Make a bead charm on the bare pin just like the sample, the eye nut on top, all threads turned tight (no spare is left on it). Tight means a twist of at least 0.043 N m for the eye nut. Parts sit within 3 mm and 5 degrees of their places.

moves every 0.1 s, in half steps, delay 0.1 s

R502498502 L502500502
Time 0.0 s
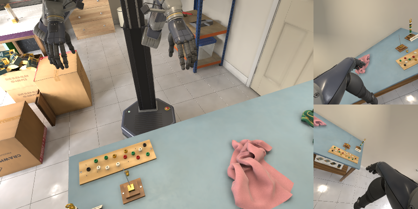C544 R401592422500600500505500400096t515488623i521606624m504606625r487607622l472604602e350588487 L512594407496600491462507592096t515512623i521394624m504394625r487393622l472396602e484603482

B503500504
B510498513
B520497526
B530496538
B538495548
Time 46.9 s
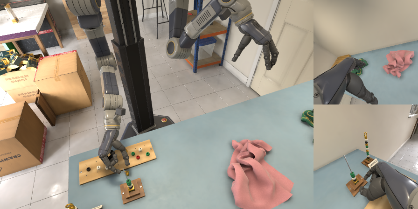C544 R456656338550573454432500426013t516527624i515567625m506544574r490540566l479539559e427617457 L576594395501600491422507562096t515512623i521394624m504394625r487393622l472396602e516603447

R488526599500502500500
R491524594e497464584
R493520580e486468565
R494516562e481474545
R496508534e487486523
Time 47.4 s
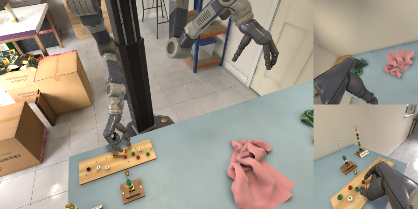C544 R453662361550574454432500427013t516527624i515567625m506544574r490540566l479539559e425608478 L576594395501600491422507562096t515512623i521394624m504394625r487393622l472396602e516603447

R497502510e496496506
Re498500498
hold
hold
R496510492t500502501i500498500
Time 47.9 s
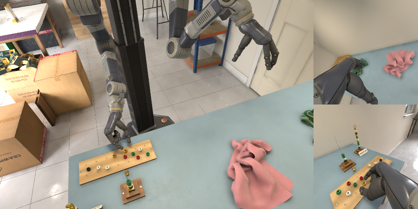C544 R453663362550573454432500427013t516527624i515567625m506544574r490540566l479539559e424607479 L576594395501600491422507562096t515512623i521394624m504394625r487393622l472396602e516603447

R495522482t500503500i500496499m500500499r500500499l500500499
R497526484t500501500i500498500m500500501r499500500l501500500
R498524494t500503499i500497499m500499500r500500499
R498516500t499502500i500499500m500500501r500500501l500500501
R498506502t499503500i500497500
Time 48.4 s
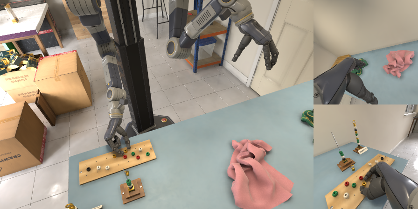C544 R452669359550573454432500427007t516530624i516563625m506543574r490540566l479539559e426610475 L576594395501600491422507562096t515512623i521394624m504394625r487393622l472396602e516603447

R500502502i500498501
R500502502t500503501i500497501
Rt500503500i500496500
Rt500504500i500494500
Rt500502499i500497499r500500499
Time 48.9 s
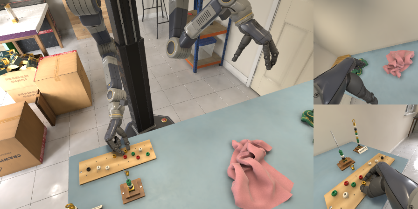C544 R452669359550573454432500427004t515533625i515560626m506544574r490540567l478539560e426610475 L576594395501600491422507562096t515512623i521394624m504394625r487393622l472396602e516603447

Rt500505498i501495498m500500498r500500497l501500498
Rm500500497
Rt501507499i501494499r500500497l501500497
Rt501506499m500500497r500500497
R500494502
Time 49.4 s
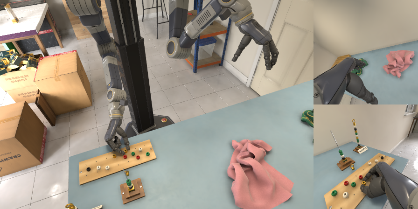C544 R452669359550573454432500427003t515534624i516559626m507544571r490540563l479539557e426610475 L576594395501600491422507562096t515512623i521394624m504394625r487393622l472396602e516603447

R500486502m500500497r500501498l500501498
R498470498
R498450492
R501432476
R506418458
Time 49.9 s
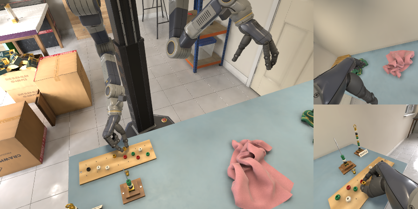C544 R452659356550573454432500427002t515534624i516559626m507544568r490541561l479540555e422610474 L576594395501600491422507562096t515512623i521394624m504394625r487393622l472396602e516603447

R507416444
R510418434
R508418430
R508420430
R510424430
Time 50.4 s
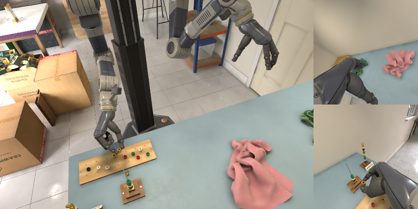C544 R455636338550574454432500427002t515534624i516559626m507544568r490541561l479540555e424617455 L576594395501600491422507562096t515512623i521394624m504394625r487393622l472396602e516603447

R512432431
R516456439
R517480451
R512492473
hold
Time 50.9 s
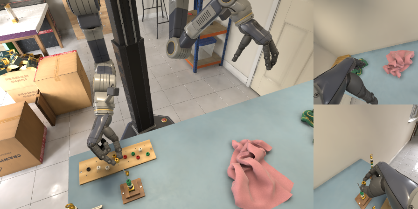C544 R459626323550574454432500427002t515534624i516559626m507544568r490541561l479540555e429619436 L576594395501600491422507562096t515512623i521394624m504394625r487393622l472396602e516603447

hold
hold
hold
hold
R508500492
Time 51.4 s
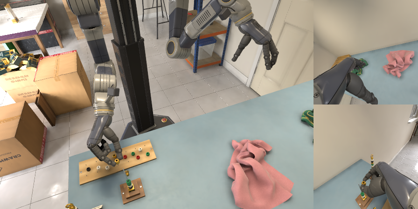C544 R459626323550573454432500427002t515534624i516559626m507544568r490541561l479540555e429619436 L576594395501600491422507562096t515512623i521394624m504394625r487393622l472396602e516603447

R517500485
R519500485
R515500489
R508502494
R504504498
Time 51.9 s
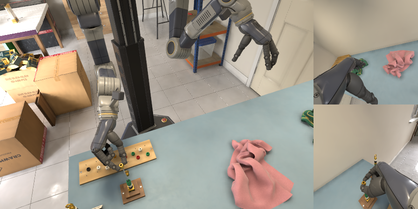C544 R463627320550574454432500427002t515534624i516559626m507544568r490541561l479540555e430619432 L576594395501600491422507562096t515512623i521394624m504394625r487393622l472396602e516603447

R500506502
R500506502
R500508502
R500510502
R500518502
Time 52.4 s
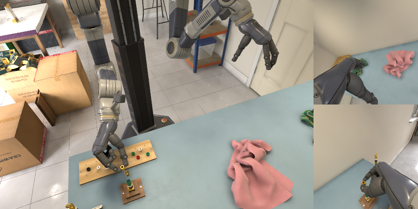C544 R463629319550574454432500427002t515534624i516559626m507544568r490541561l479540555e430619433 L576594395501600491422507562096t515512623i521394624m504394625r487393622l472396602e516603447

R500526502
R500538502
R498550504
R498558504
R500558502
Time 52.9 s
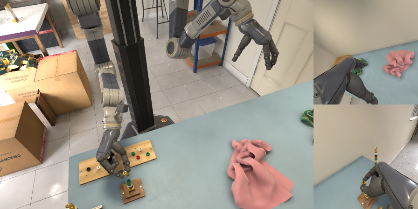C544 R463641319550574454432500427002t515534624i516559626m507544568r490541561l479540555e429619436 L576594395501600491422507562096t515512623i521394624m504394625r487393622l472396602e516603447

R500546502
R500532502t501504499i501495498
R500516502t500501500i500498500
R500504502500498500500t500499500i500501500
Rt500498500i500502500
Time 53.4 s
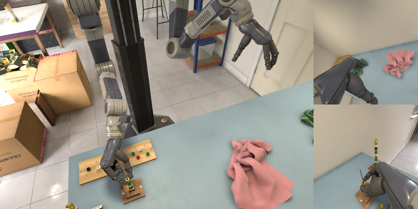C544 R463649319550573454432500426004t515533625i516560627m507544568r490541561l479540555e429619437 L576594395501600491422507562096t515512623i521394624m504394625r487393622l472396602e516603447

Rt500497500i500503500
Rt500496500i499505500
Rt500495500i499507500m500500502r500500502l500500502
Rt500497500i499505499m500499503
Ri500502499m500500505
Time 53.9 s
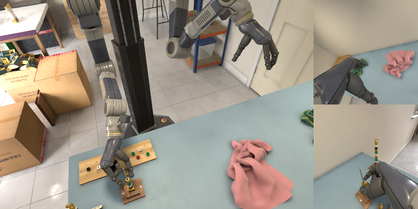C544 R463649319550574454433500426012t515527625i515566626m507543570r490541562l479540557e429619437 L576594395501600491422507562096t515512623i521394624m504394625r487393622l472396602e516603447

R494500508m500500503r500500502l500500502
R481500521m500500502
R466502534m500500501r500500502
R453512545r500500502l500499501
R445524553498498500500
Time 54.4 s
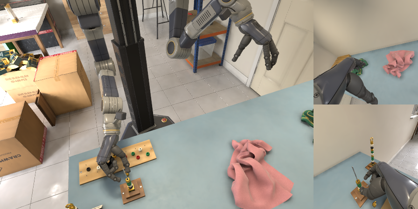C544 R456651326550574454433500426013t515527625i515567625m507543574r491541565l479540559e427619445 L576594395501600491422507562096t515512623i521394624m504394625r487393622l472396602e516603447

R441532557
R441534559500498498500
R445534557500496498500
R449534551
R458526542498498500500
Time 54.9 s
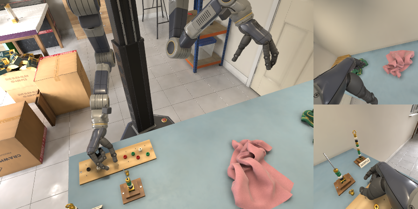C544 R442659340552573455434500425013t515527625i515567625m507543574r491541566l478539559e425616459 L576594395501600491422507562096t515512623i521394624m504394625r487393622l472396602e516603447

R470518528
R485508513500498500500
hold
R500500502
hold
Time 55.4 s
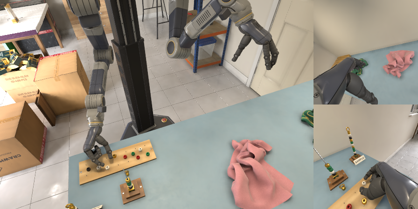C544 R437663344552573456436500424013t515527625i515567625m507543574r491541566l478539559e422614465 L576594395501600491422507562096t515512623i521394624m504394625r487393622l472396602e516603447

R498502498t501503500i500499500
R497512488t500506499i500496499m500500499r500500498l501500499
R497520480t500502500i500499500m499500501r500499500l501500500
R499526486t500499500i500499500
R500522494t500504500i500497500l500500501
R500512502i500496500
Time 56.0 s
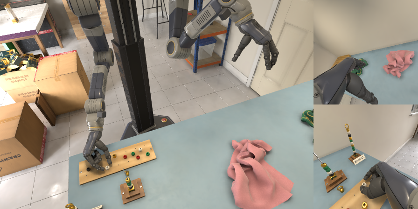C544 R436668341552573456436500424009t515530624i516565625m506543574r491540566l479539559e423616461 L576594395501600491422507562096t515512623i521394624m504394625r487393622l472396602e516603447

R500504502i500496500
Rt500504500i500496500
R498502502t500499500i500496500
Rt500502499i500498499m500500499
Rt500504499i500497499m500500497r499501498l500500498
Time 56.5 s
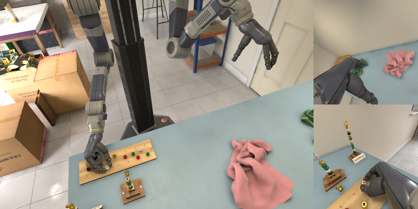C544 R436669341552573456435500424003t516534625i516560626m506543574r491540566l479539560e423616460 L576594395501600491422507562096t515512623i521394624m504394625r487393622l472396602e516603447

R500500502t500507498r500500497
Rm500500497l500500497
Rt499505499i500497499m500500497r500500497
Ri501496499l500501498
R500498502
R500494502
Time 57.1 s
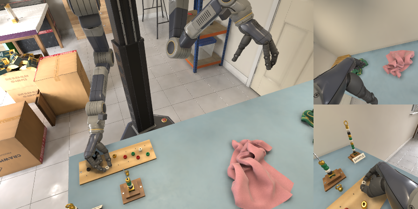C544 R436669341552573456435500424002t516535625i516560625m506544570r490540562l478540556e423616461 L576594395501600491422507562096t515512623i521394624m504394625r487393622l472396602e516603447

R500484500
R500466500
R506446496t501505499m500500499r500501499
R517430489
R525418481
